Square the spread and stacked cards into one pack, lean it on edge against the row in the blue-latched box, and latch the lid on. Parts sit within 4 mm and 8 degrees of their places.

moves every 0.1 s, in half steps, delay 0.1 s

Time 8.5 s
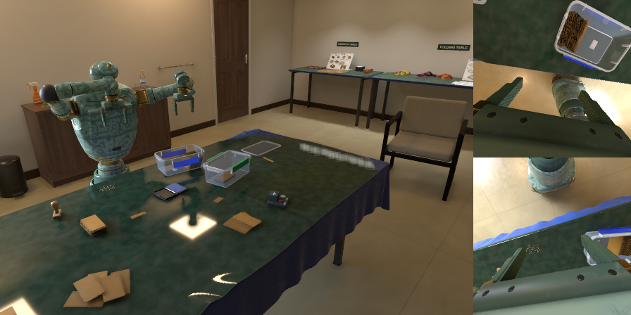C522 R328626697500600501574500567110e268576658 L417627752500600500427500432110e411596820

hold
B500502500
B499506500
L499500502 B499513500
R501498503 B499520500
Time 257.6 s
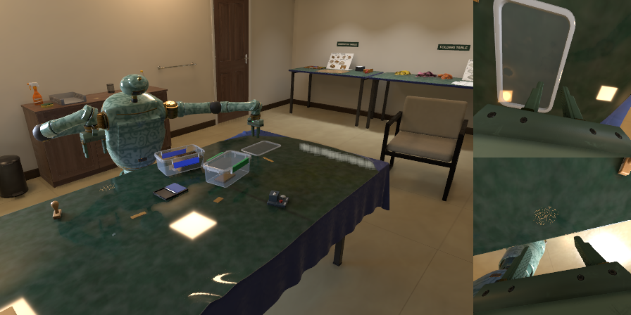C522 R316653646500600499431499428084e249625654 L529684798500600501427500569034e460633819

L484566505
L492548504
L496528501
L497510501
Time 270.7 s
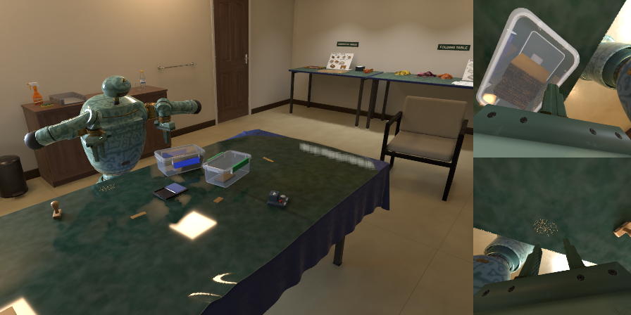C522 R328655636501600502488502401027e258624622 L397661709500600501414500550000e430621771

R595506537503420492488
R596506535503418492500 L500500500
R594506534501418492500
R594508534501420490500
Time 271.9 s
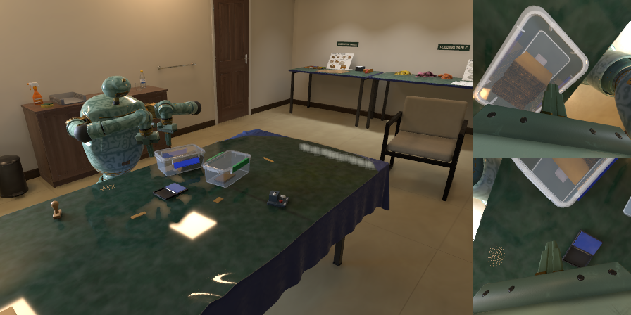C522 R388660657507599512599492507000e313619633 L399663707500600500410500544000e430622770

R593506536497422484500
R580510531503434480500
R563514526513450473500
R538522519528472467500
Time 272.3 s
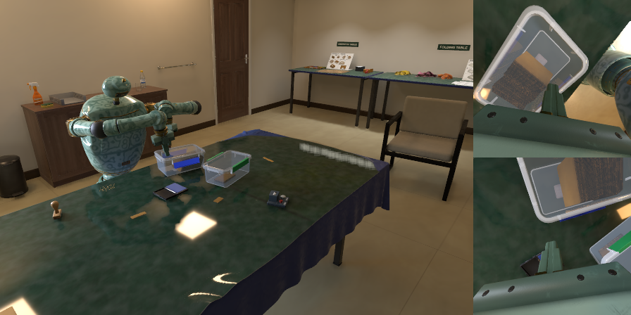C522 R406662664512598518581480555000e328618645 L399663707500600500410500544000e430622770

R520526515542490464500
R509526511549498462500
R506522508548500464500
R503514505531502477500
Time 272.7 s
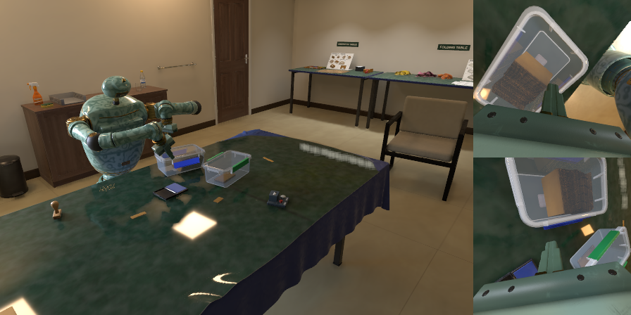C522 R411667667533582546567445550000e323633639 L399663707500600500410500544000e430622770

R500504500514502490500
hold
hold
hold
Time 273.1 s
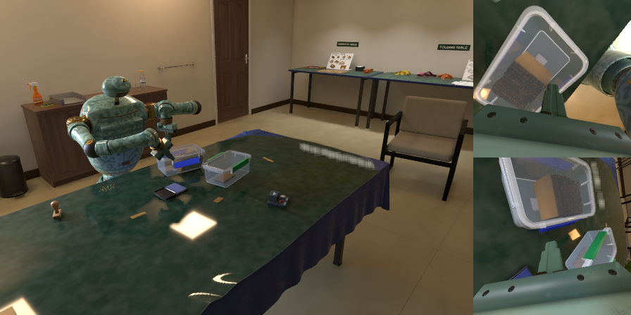C522 R411668667539574554563435543000e318641637 L399663707500600500410500544000e430622770

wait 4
L497498501
hold
hold
hold
R496538505 L499522504
R495574509e494548506 L498544506498498499500
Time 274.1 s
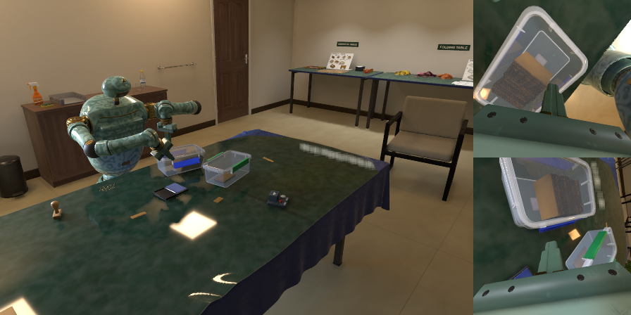C522 R411668667539574554563435543000e318641637 L398662707500600500410500544000e430622770

R494588511497500501500e492556510 L499552504
R495578515e492546510 L499544502
R496560524 L499532502
R500540532 L499520502
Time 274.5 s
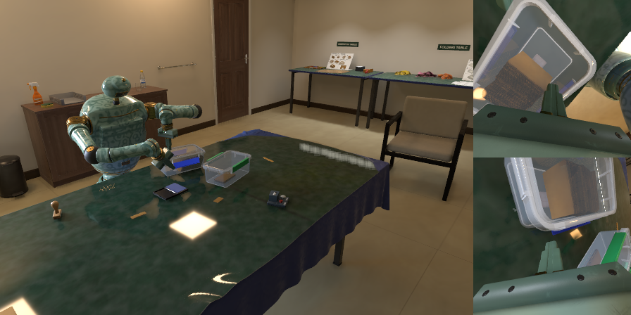C522 R410684669539575553563436544000e317651638 L398672708500600500410500543000e431629771

R502522530 L499516502
R506510521 L499520502e500522500
R506500508
R504492501
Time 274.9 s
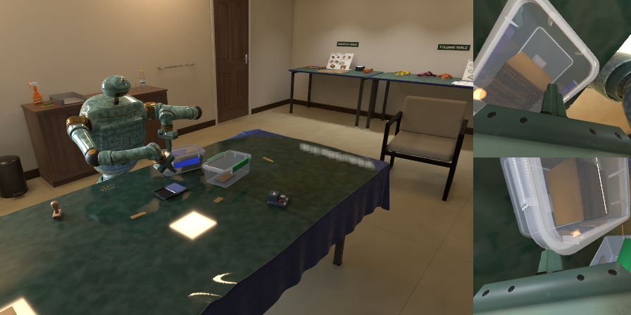C522 R411690675539575553563436544000e317655640 L398673708501600499410501543000e431631772

R506488494
R508488488
R511486487
R510484489
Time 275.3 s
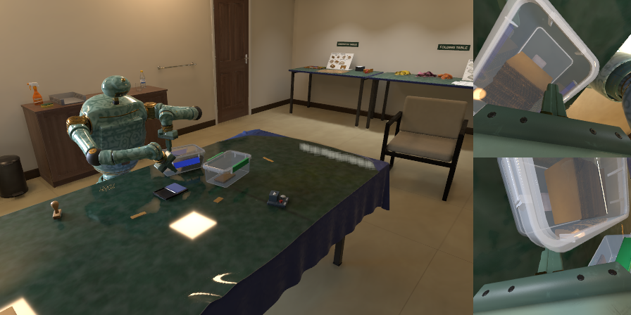C522 R412689674539575553564437544000e318654640 L398674708500600499410501543000e431631772

R510482491
R509482492
R508488494
R508498494
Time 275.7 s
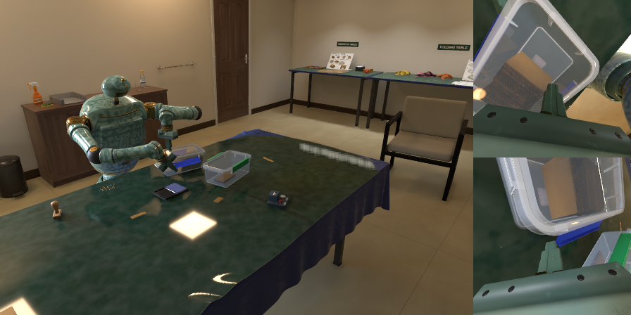C522 R413687671539576553564437544000e320651641 L398674708500600499410501543000e431631772

R506510496
R504518499
R496518507
R492514512 L499520502
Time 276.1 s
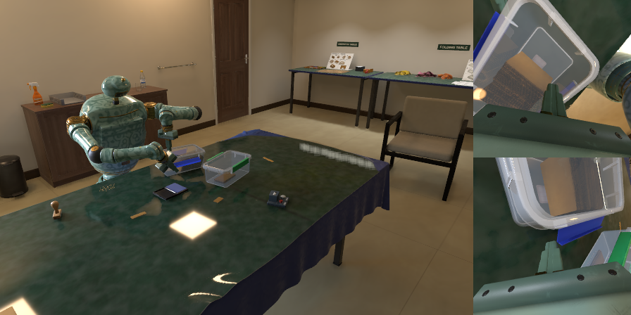C522 R414688670539575553563436544000e321652642 L398674708500600499410501543000e431631772

R492504512
R495494509
R499482504
R500476500
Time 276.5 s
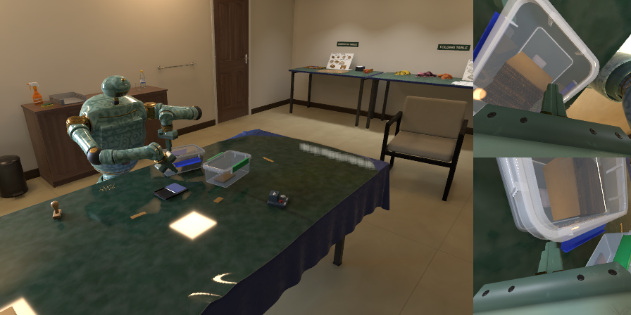C522 R413689673539575553563436544000e319653641 L398674708500600499410501543000e431631772

R503474497
R504472495
R505472497
R503472499
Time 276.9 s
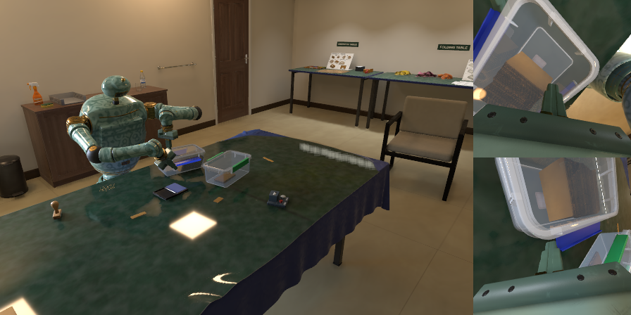C522 R413683672539575553563436544000e320650640 L398674708500600499410501543000e431631772

R501472503
R498474506
R495482509
R492486510
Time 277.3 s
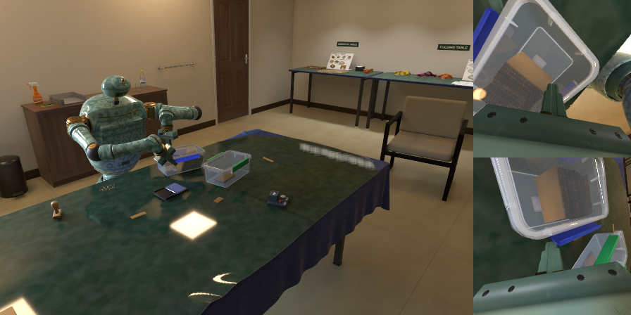C522 R413678673539575553563436544000e320647639 L398674708500600499410501543000e431631772

R492488512
R494492513
R494494511
hold
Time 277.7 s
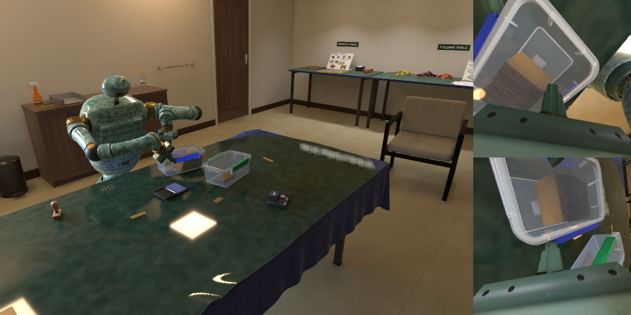C522 R411676674540576552564436544000e319647638 L398674708500600499410501543000e431631772

hold
R497498509
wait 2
R496498511
R494498513
R493498515
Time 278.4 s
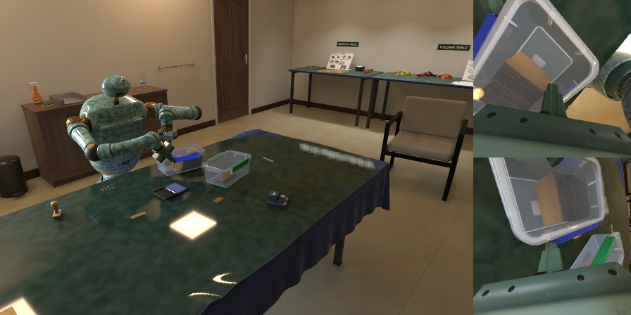C522 R411675674540576552564437544000e318646638 L398673708500600499410500543000e431631772

hold
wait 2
R495498515
R494498519
hold
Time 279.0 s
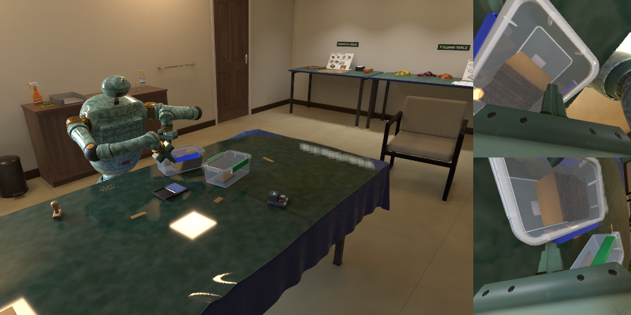C522 R411675674540576551564437544000e318647638 L398673708500600499410500543000e431631772

hold
hold
R498500512
R501500504
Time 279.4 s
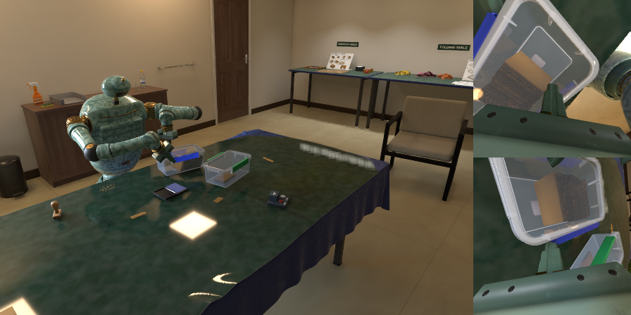C522 R411675675541576551564437544000e318647638 L398673709499600500410500544000e431631772

R503498499
R504496495
L502518501
L502514501
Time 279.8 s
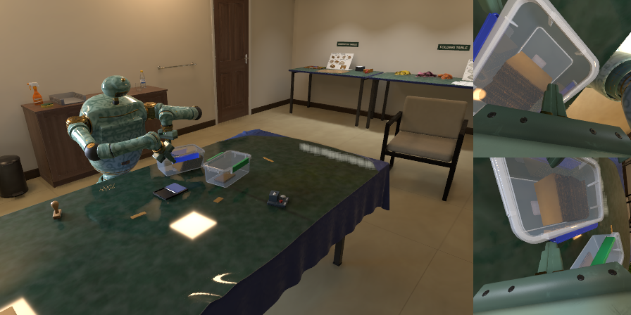C522 R411675674539575553563436544000e319646638 L398673708500600499410500543000e431631772

R503502499 L499512502
L499508502
L499504504
L499502504
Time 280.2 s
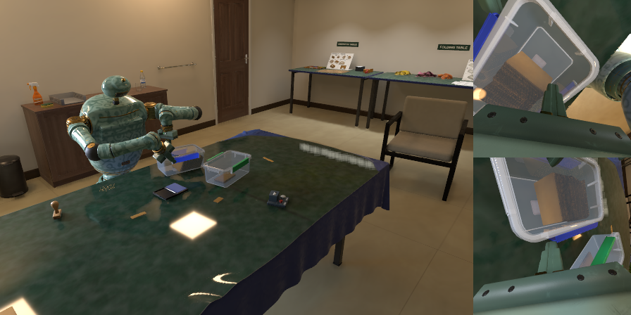C522 R411675674539575553563436544000e319646638 L398673708500600499410500543000e431631772

hold
hold
hold
L501502503
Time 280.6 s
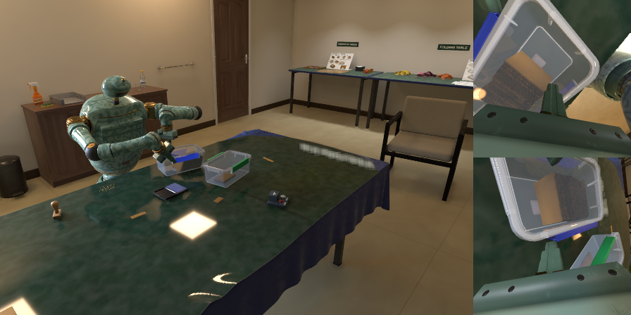C522 R412675674539575553563436544000e319646638 L398673709500600499410500543000e431631772

hold
L504502501
hold
L501498503
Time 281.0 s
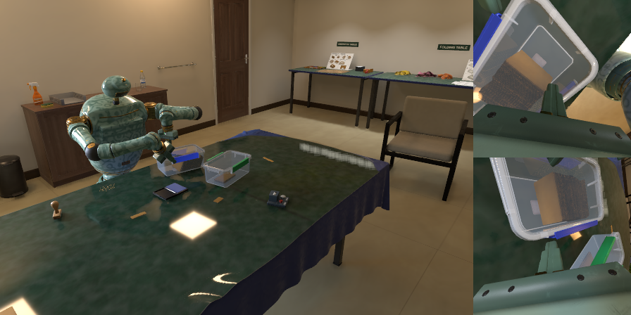C522 R412675674539575553563436544000e319646638 L398674709500600500410500543000e431631772

hold
L501500503
L502500501
hold
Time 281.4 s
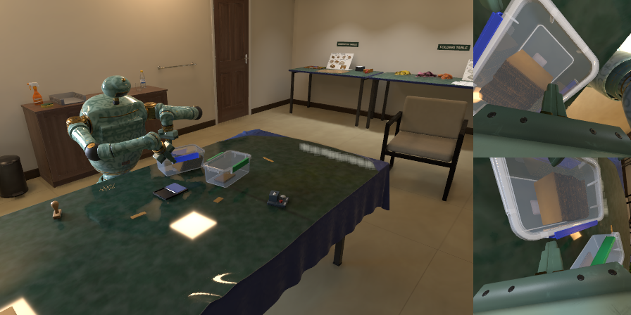C522 R412675674539575553563436544000e319646638 L399674709500600500410500543000e431631772

hold
L499500502
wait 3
L500502500
L500506500
R499498504 L497508501
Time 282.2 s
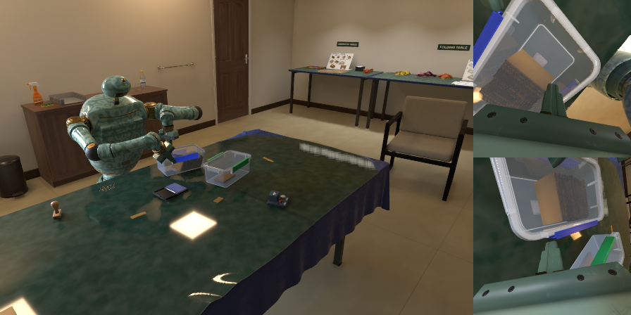C522 R412675674539575553563436544000e319646638 L399674709500600500410500543000e431632773

R497498508 L497508501
R497500509 L497510501
R497502509
R498500506
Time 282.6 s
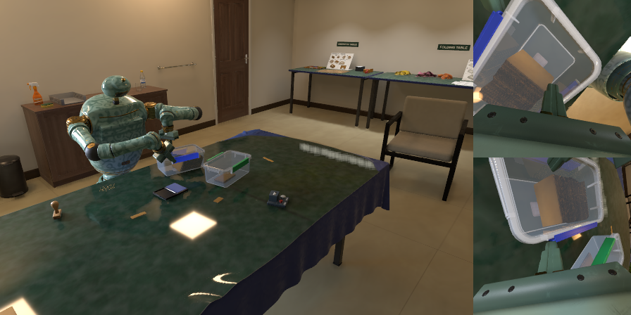C522 R411675675539575553563436544000e319646638 L399674709501600499410501543000e431632773

hold
hold
R506494487 L497498501
R510486470 L497484501
R498462457499502504500 L500464500
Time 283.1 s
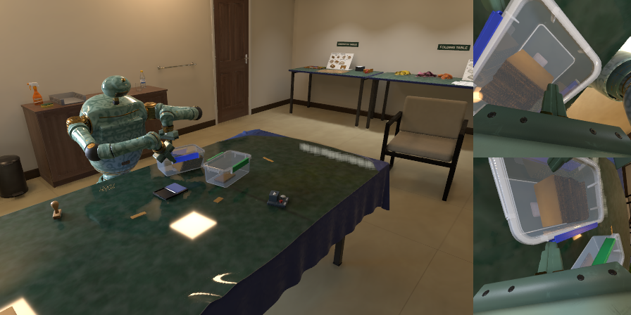C522 R412675674539575553564436544000e319646638 L399674709500600500410500543000e431631773

R477444456494506511500 L508452496
R460448457480516527500 L537458479
R452464461469526542500 L573470459500502500500
R448472461463532547500 L592478447e494506473
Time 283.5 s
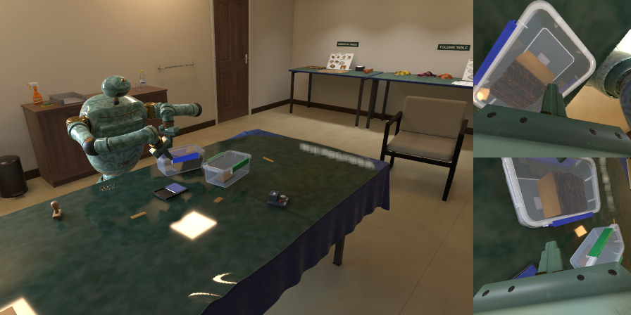C522 R408666665534582546571445544000e318636636 L402666707500600500410500543000e431626772

R444474466461536546500 L589482448500502500500
R441478482469548540500e500446506 L555488468
R438482502481562532500
R433490522490574524500
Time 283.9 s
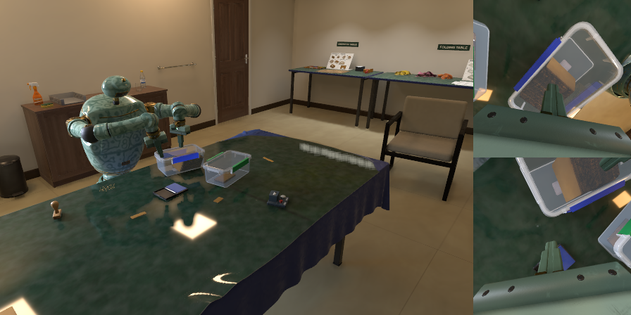C522 R397661659514597518594481529000e319620637 L419663698499600500410499544000e429626767

R432494534495582520500
R433496543497584514500 L500500500
R432496545496584513500
R433496543494584511500
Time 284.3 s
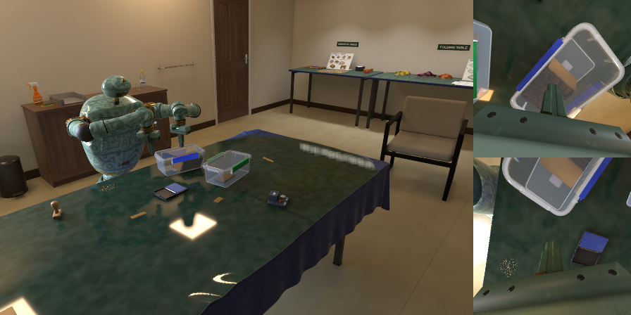C522 R383659665506600507597496475000e314619634 L419663698500600500410500544000e429626767

R436496546495586509500e492512493
R445498551496586507500e504520499
R455502559499584504500
R469504568501584498500
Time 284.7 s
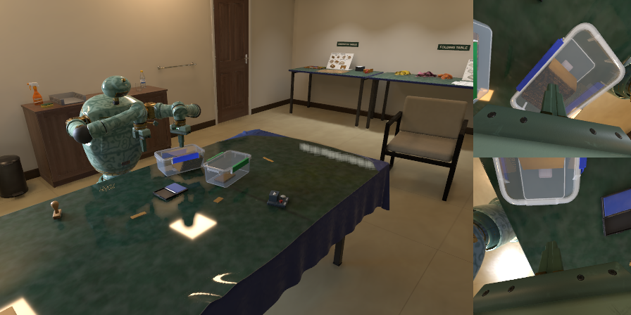C522 R370658674502600501564499423000e312621632 L419663698500600500410500544000e429626767

R478506573504586493500
R486506578507586492500
R490506579508584490500e539528528
R489506581510584491500e540516532
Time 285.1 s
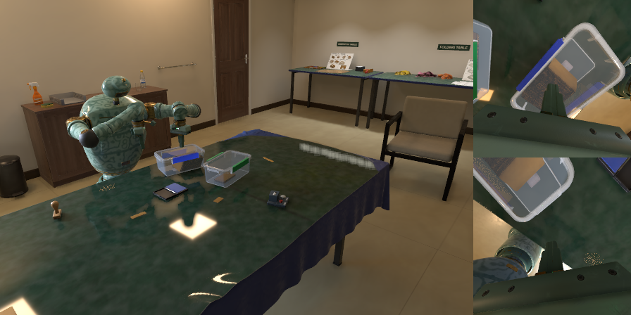C522 R365660688506600501508500400000e318628635 L419663698500600500410500544000e429626767

R490506579511584491500e538512532
R498510575514582490500e537514534
R509514568516576484500e533516532
R527520558518562470500e519526519
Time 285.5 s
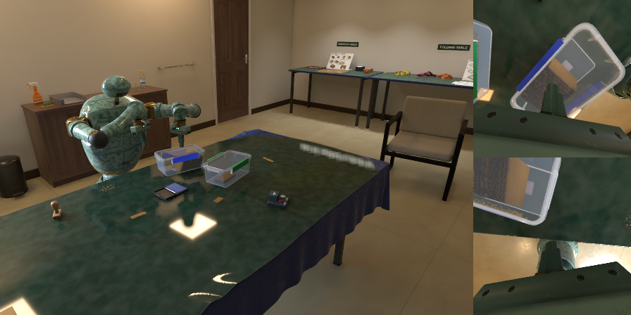C522 R364661705513599502450509414000e326631642 L419663698500600500410500544000e429626767

R547526548522548455500e506536508
R560530541526540448500e496538499
R557528536527534450500e493532496
R537516523520520467500e493520496
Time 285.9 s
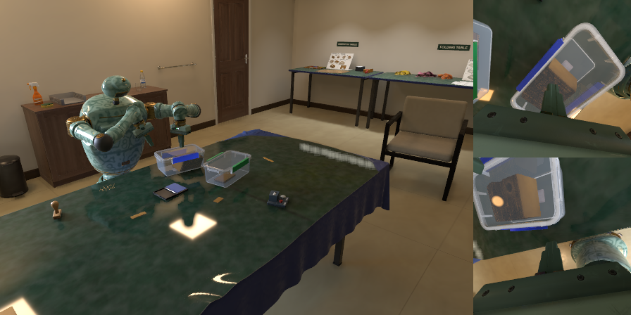C522 R373667715542591507427538442000e329637645 L419663698500600500410500544000e429626767

hold
hold
hold
hold
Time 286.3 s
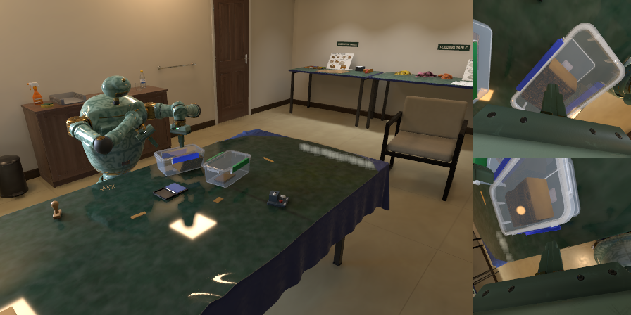C522 R377669718555583510429553453000e328639645 L419663698500600500410500544000e429626767

hold
hold
R497538497e491502490 L500520500
R496574494e486502487 L500542500
R499588491e486504487 L500552500
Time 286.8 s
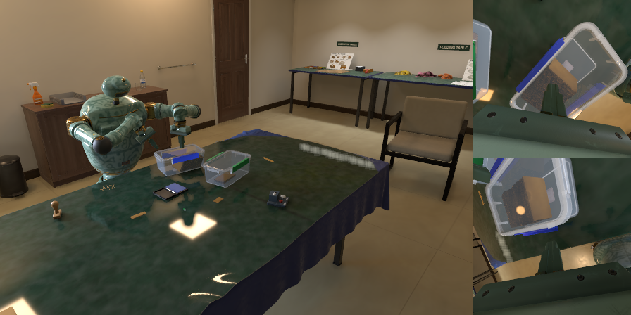C522 R377674718555583509429553453000e327640644 L419666698500600500410500544000e429627767

R503580491e489504490 L502546501
R512562489e494502494 L499532502
R525542489e496506499 L497518501
R527522494 L499512502
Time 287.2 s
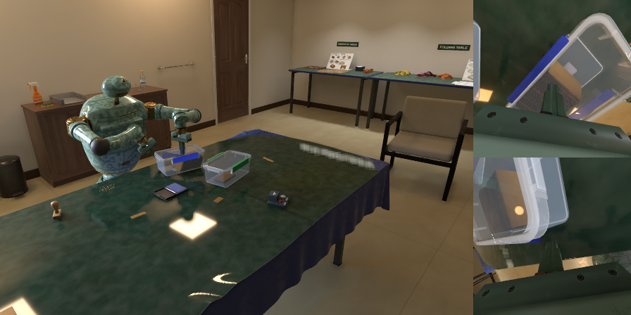C522 R379690715555583509429553453000e325641642 L420674698500600500410500544000e430634767

R522510499 L499510502
R510498501 L499512502500500500500
R504490501
R496488505
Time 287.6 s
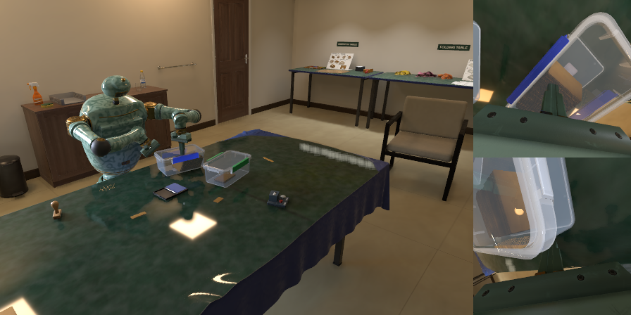C522 R383691715555583510429553453000e325642643 L420675698500600499410501544000e429635767

R492490510
R491490514
R493488515
R494486513
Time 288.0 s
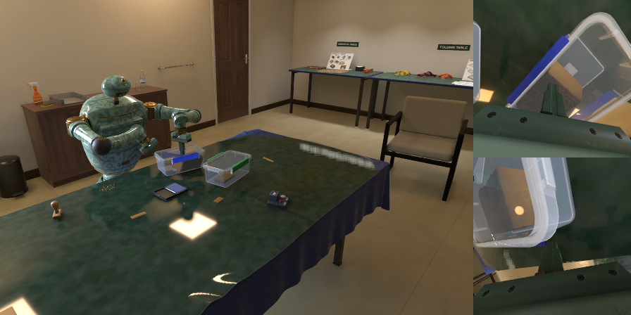C522 R381689717555583510429553453000e326641644 L420675698500600499410501544000e430635767

R494486511
R494492511
R494502511
R497512508e507498504
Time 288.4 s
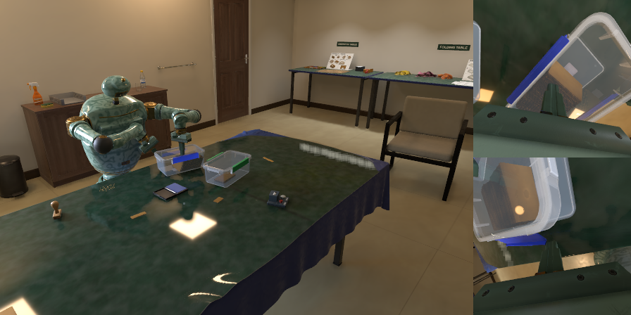C522 R380688720555583510429553453000e328639645 L420675698500600499410501544000e430635767

R499516502e504494501
R504514493e497494497
R509512486e494494494
R509502486e494492492
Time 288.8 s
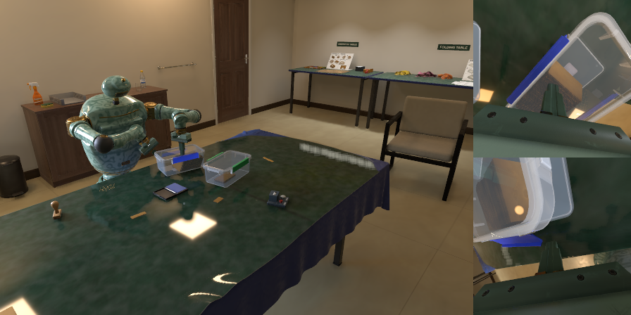C522 R380690719555583509429553453000e329638646 L420675698500600499410501544000e430635767

R508492490
R504482495
R500476500
R496472505
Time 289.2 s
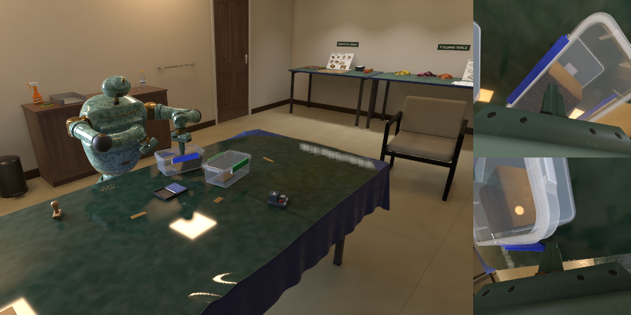C522 R381688718555583510429553453000e328636644 L420675698500600499410501544000e430635767

R498470506
R501470503
R504470501
R507472498
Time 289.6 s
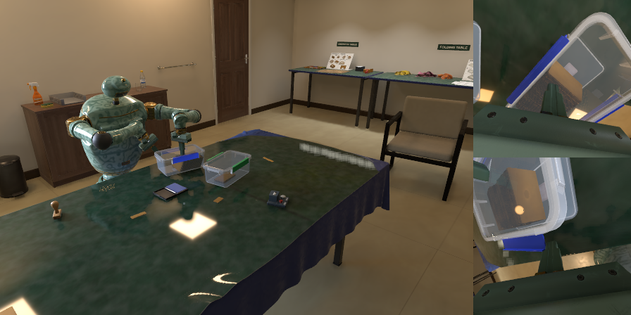C522 R380683718555583510429552453000e328633644 L420675698501600499410501544000e430635767

R508472494
R510478491
R510484489
R509490486
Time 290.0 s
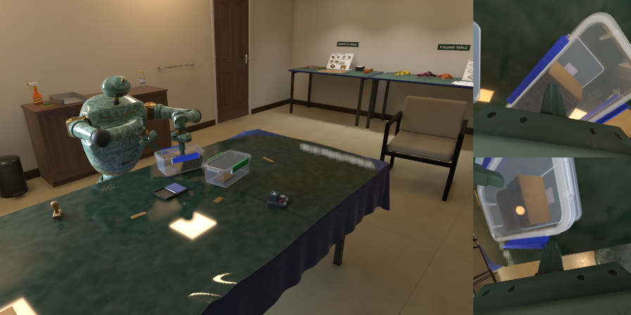C522 R382678717555583510429553453000e328630644 L420675698501600499410501544000e430635767

R509492486
hold
R503498497
hold
